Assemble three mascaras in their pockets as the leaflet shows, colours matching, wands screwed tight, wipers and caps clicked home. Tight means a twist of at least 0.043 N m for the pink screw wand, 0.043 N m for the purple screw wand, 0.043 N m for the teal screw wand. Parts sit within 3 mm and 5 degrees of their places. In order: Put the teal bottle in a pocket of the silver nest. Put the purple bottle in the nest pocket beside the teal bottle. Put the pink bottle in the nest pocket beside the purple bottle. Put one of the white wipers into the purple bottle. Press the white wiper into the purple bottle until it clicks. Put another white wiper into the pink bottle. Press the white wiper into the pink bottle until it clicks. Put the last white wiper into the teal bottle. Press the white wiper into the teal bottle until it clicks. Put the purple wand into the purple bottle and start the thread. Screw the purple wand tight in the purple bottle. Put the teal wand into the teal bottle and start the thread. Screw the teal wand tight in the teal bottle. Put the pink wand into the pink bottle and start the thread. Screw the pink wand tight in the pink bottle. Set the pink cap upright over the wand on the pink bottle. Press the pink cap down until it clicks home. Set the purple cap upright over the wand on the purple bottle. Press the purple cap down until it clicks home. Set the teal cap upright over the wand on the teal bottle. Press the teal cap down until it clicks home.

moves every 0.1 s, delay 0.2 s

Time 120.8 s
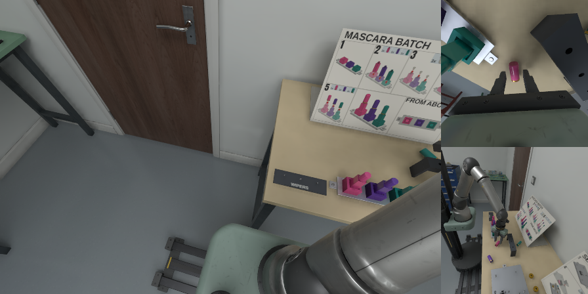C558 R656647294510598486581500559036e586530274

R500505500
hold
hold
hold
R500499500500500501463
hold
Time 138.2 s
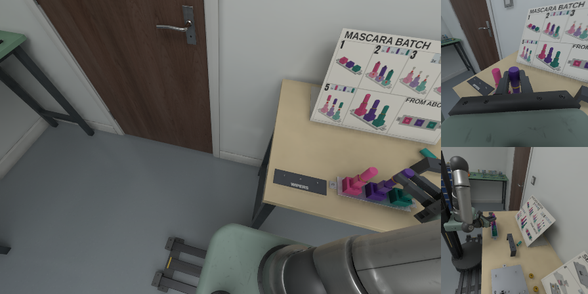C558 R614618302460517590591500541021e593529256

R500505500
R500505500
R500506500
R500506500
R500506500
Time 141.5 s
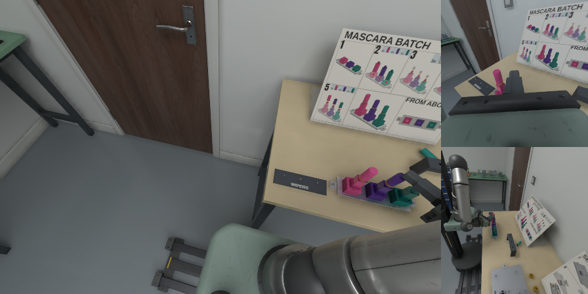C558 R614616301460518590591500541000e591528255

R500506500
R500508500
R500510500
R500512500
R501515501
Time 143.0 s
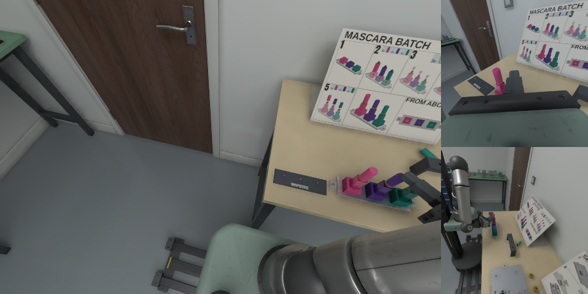C558 R615617301460520590591500540009e591528255

R538503521457500481500
R542509522454500479500
R543513522454500479500
R543515523454500479500
R543515524457500479500
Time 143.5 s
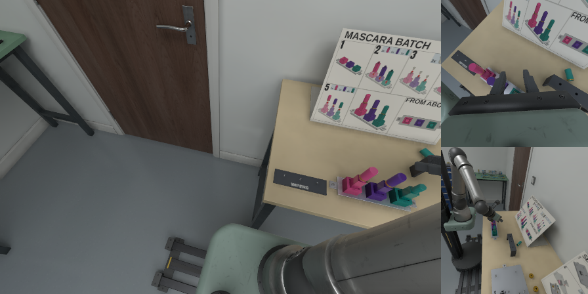C558 R630616309474580554591502541037e571521259

R544516524462500482500
R544517524471500486500
R546520524484500493500
R545523522
R542529519
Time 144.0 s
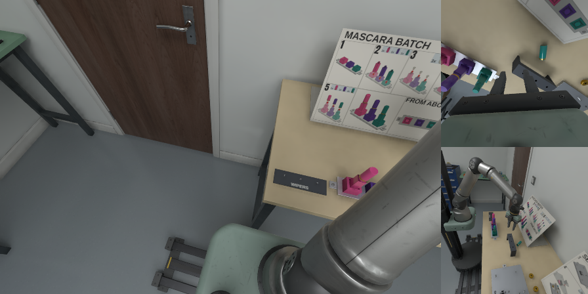C558 R654623322506599486591500541037e578532287

R532532516
R517530507
R506523500
R500512499
hold
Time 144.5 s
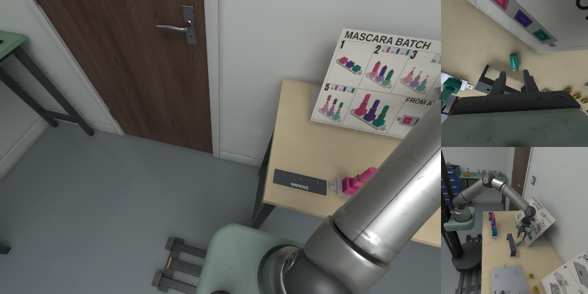C558 R673637332508598481591500541037e594551300

R499502499
hold
R500501500
hold
R500505501
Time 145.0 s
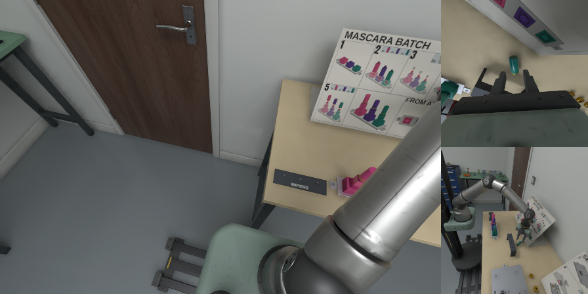C558 R673640332508598481591500541037e595552300

R499516502502499500500
R498524503503499501500
R499522502
R500516500
R500508500
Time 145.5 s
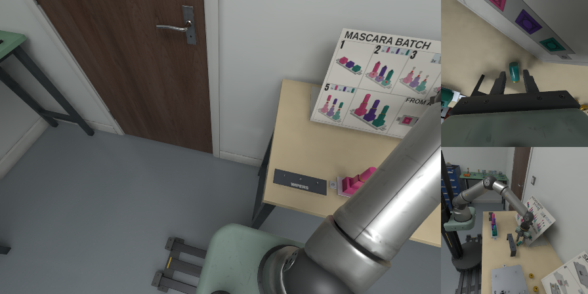C558 R672648333507598484591500541037e596553301

hold
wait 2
R501500500500500500463
hold
R500500499
hold
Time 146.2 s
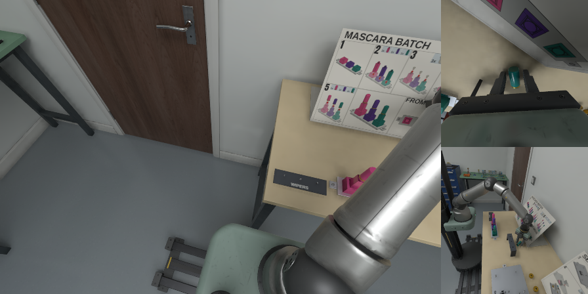C558 R672651333507598484591500541037e597555302

R499495500
R499483499
R495470496
R488460489
R479456482
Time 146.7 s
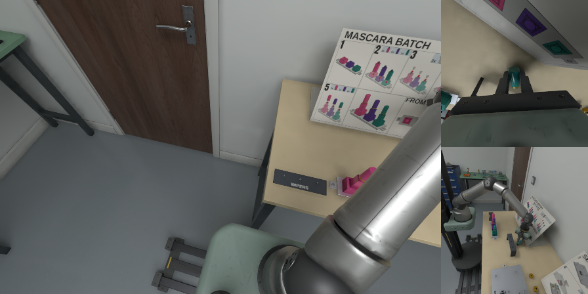C558 R672647333507598484591500541021e596554301

R471460474
R467469471508500504500
R466479471525500513500
R466484472540500519500
R466485474546500521500
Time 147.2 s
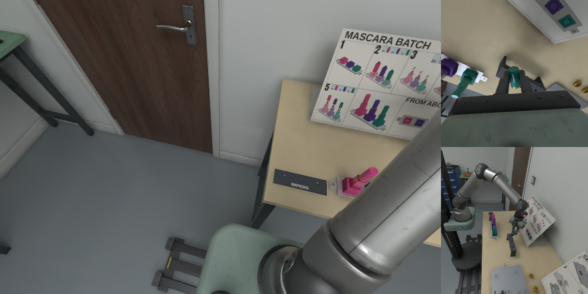C558 R660627322506599489591500542021e583535288

R465484475546500522500
R467484475547500522500
R468484474547500521500
R469486474546500520500
R475492477539500517500
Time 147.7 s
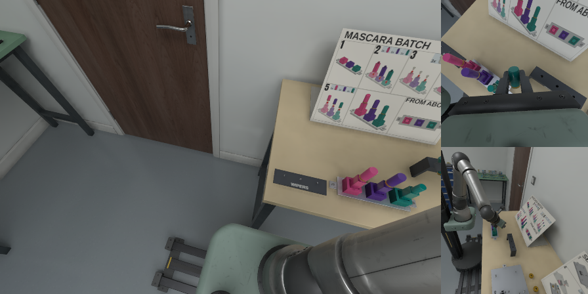C558 R641618308470572563591501542021e584525258

R486504485525500511500
R494512494511500505500
R498509499503500502500
R500503499
hold
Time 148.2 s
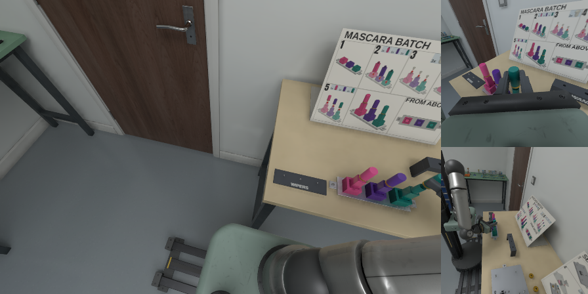C558 R630617298459519589591499542021e600533249

R500501500
hold
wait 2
R500501501
R500502501
R500504500
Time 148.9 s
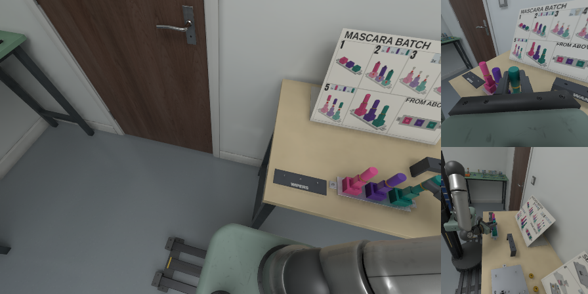C558 R630618298459518589591500542021e601534250

R500505500
R501506500
R500506500
R500506500
R500505500
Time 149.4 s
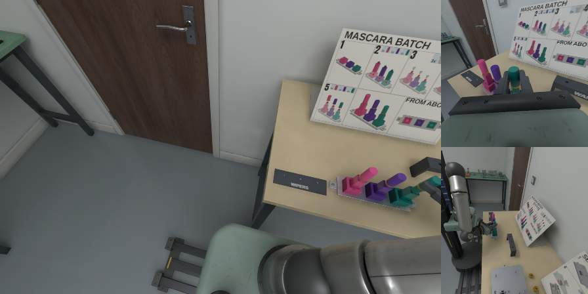C558 R630621298459518589591500542021e602535250

R500505500
R500506500
R500506500
R500504500
hold
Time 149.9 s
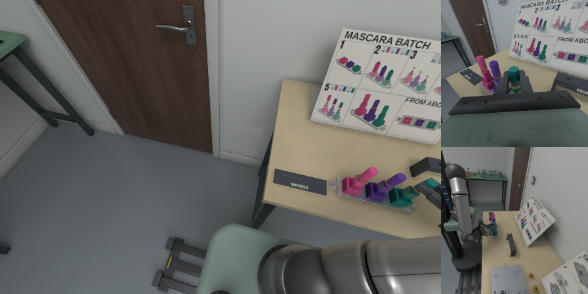C558 R630624298459518589591500542021e605537250

R500501500
hold
R500501500500500500510
hold
hold
R501492498
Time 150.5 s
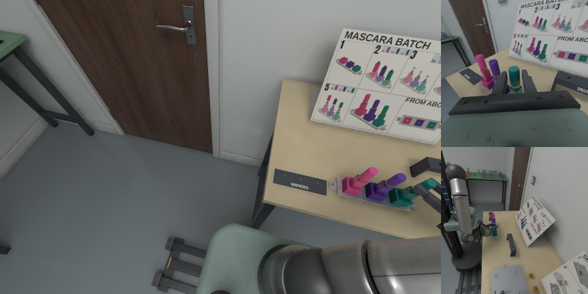C558 R630624298459518590591500542031e605538250

R502481496
R502479496
R501483498
R501490499
hold
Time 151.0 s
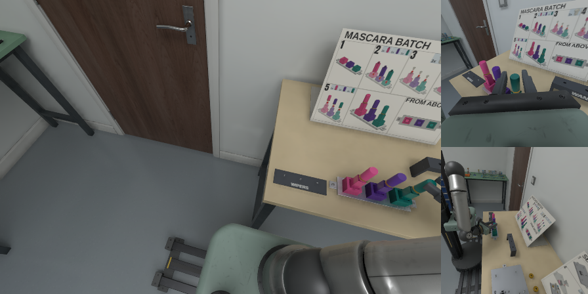C558 R630617297459518589591500542031e602535249

R500499500
hold
R500500500500500500469
hold
hold
hold
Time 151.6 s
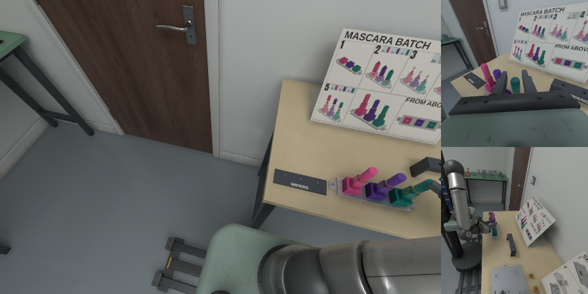C558 R630616296459518589591500542030e600533249

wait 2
R500501500
R500503500
R500505500
R500506500
R500506500
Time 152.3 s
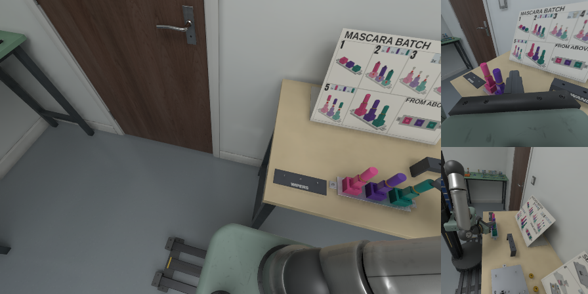C558 R631616296459518589591500542000e600534249

R500508500
R500511500
R500513500498500500500
R500514500
R501501500498500500500
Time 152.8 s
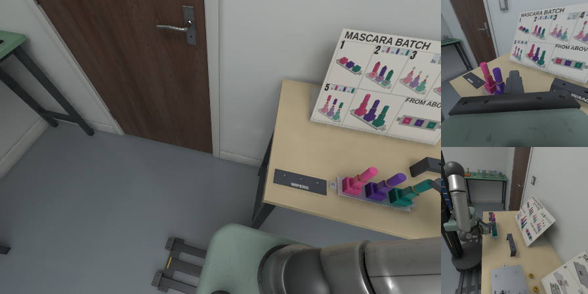C558 R631617297459515590591499542000e602535249

hold
R500501501497500499500
hold
hold
hold
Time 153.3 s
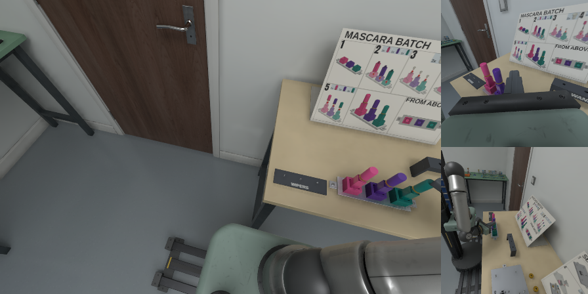C558 R631617297459515590591500542000e602535249

R500490498498500499540
R502478495498500499540
R507472483499500500540
R513474472500500500530
R513481472500500500500
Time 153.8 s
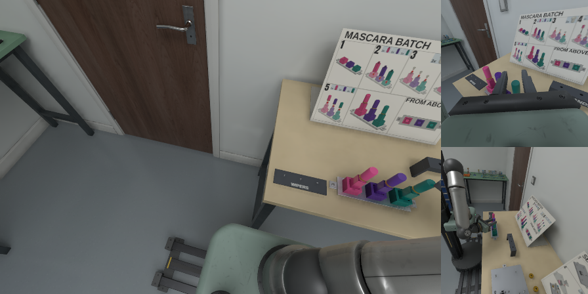C558 R631611295459518589591500542040e598532248

R509488481
R504495491
R501499497
hold
hold
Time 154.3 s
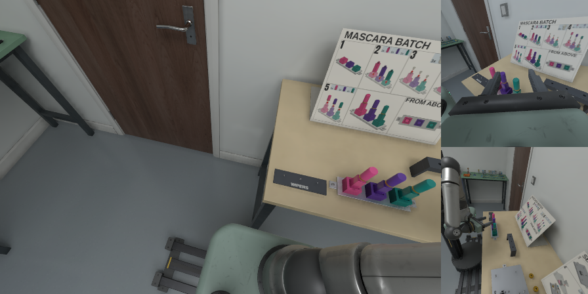C558 R636603284459518589591500542060e596531245

hold
hold
hold
hold
hold
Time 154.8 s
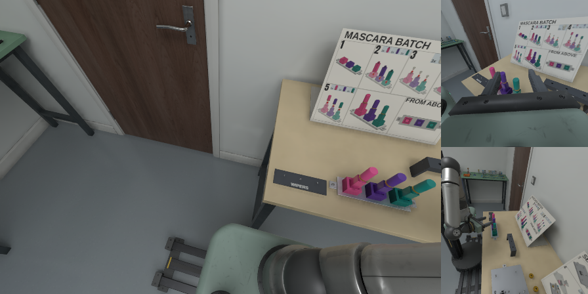C558 R636603284459518589591500542060e596531245

hold
hold
hold
hold
hold
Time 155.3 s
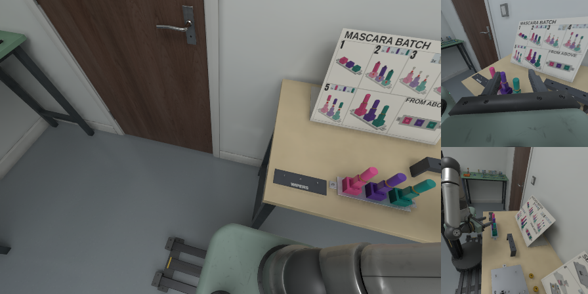C558 R636603284459518589591500542060e596531245

done
